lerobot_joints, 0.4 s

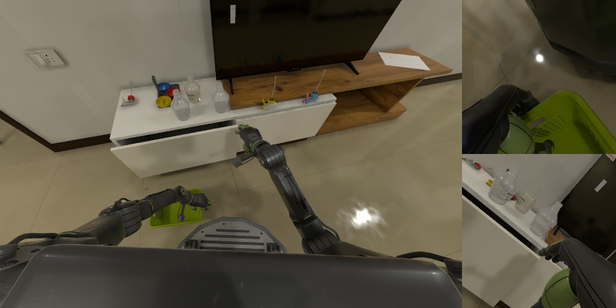R joints 12 7 -28 106 3 -52 10, 522 -30 436, 39 16 -91, 84 35 42, 96, tips 15 -12 123, 21 104 125, 4 106 126, -13 107 122, -28 104 102. L joints 26 21 -74 37 105 -32 -98, 336 186 58, -3 15 -99, -15 98 15, 45, tips 15 -17 124, 21 -76 125, 4 -77 125, -12 -78 122, -27 -79 109. Torso joints 15. Base. Camera 92 3 973, 57 2 -82, 4 -100 0
{"right_j1.pos": 12.4, "right_j2.pos": 7.4, "right_j3.pos": -27.5, "right_j4.pos": 106.4, "right_j5.pos": 3.3, "right_j6.pos": -52.2, "right_j7.pos": 10.2, "right_grip.pos": 100, "right_thumb_x.pos": 15.2, "right_thumb_y.pos": -12.2, "right_thumb_z.pos": 123.0, "right_index_x.pos": 20.7, "right_index_y.pos": 104.1, "right_index_z.pos": 124.8, "right_middle_x.pos": 3.7, "right_middle_y.pos": 105.6, "right_middle_z.pos": 125.8, "right_ring_x.pos": -12.7, "right_ring_y.pos": 107.1, "right_ring_z.pos": 121.6, "right_little_x.pos": -28.1, "right_little_y.pos": 104.4, "right_little_z.pos": 102.2, "left_j1.pos": 26.0, "left_j2.pos": 21.3, "left_j3.pos": -74.4, "left_j4.pos": 37.2, "left_j5.pos": 104.8, "left_j6.pos": -31.9, "left_j7.pos": -98.2, "left_grip.pos": 47, "left_thumb_x.pos": 15.2, "left_thumb_y.pos": -16.8, "left_thumb_z.pos": 123.9, "left_index_x.pos": 21.0, "left_index_y.pos": -76.5, "left_index_z.pos": 125.1, "left_middle_x.pos": 3.7, "left_middle_y.pos": -77.1, "left_middle_z.pos": 124.9, "left_ring_x.pos": -12.3, "left_ring_y.pos": -77.6, "left_ring_z.pos": 121.5, "left_little_x.pos": -27.5, "left_little_y.pos": -79.5, "left_little_z.pos": 109.5, "t1.pos": 15.5, "forward.pos": 0.0, "left.pos": 0.0, "turn_left.pos": 0.0}

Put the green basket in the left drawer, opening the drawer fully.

{"right_j1.pos": 12.4, "right_j2.pos": 7.4, "right_j3.pos": -27.5, "right_j4.pos": 106.4, "right_j5.pos": 3.3, "right_j6.pos": -52.2, "right_j7.pos": 10.2, "right_grip.pos": 100, "right_thumb_x.pos": 14.9, "right_thumb_y.pos": -12.0, "right_thumb_z.pos": 123.1, "right_index_x.pos": 20.8, "right_index_y.pos": 106.2, "right_index_z.pos": 124.6, "right_middle_x.pos": 3.7, "right_middle_y.pos": 105.8, "right_middle_z.pos": 125.8, "right_ring_x.pos": -12.8, "right_ring_y.pos": 106.5, "right_ring_z.pos": 121.5, "right_little_x.pos": -28.1, "right_little_y.pos": 104.3, "right_little_z.pos": 102.2, "left_j1.pos": 25.9, "left_j2.pos": 21.4, "left_j3.pos": -74.4, "left_j4.pos": 37.3, "left_j5.pos": 104.7, "left_j6.pos": -31.8, "left_j7.pos": -98.1, "left_grip.pos": 38, "left_thumb_x.pos": 15.2, "left_thumb_y.pos": -21.8, "left_thumb_z.pos": 123.9, "left_index_x.pos": 21.0, "left_index_y.pos": -72.5, "left_index_z.pos": 125.1, "left_middle_x.pos": 3.7, "left_middle_y.pos": -73.1, "left_middle_z.pos": 124.9, "left_ring_x.pos": -12.3, "left_ring_y.pos": -72.6, "left_ring_z.pos": 121.5, "left_little_x.pos": -27.5, "left_little_y.pos": -75.5, "left_little_z.pos": 109.5, "t1.pos": 15.5, "forward.pos": -0.2, "left.pos": 0.0, "turn_left.pos": 0.0}
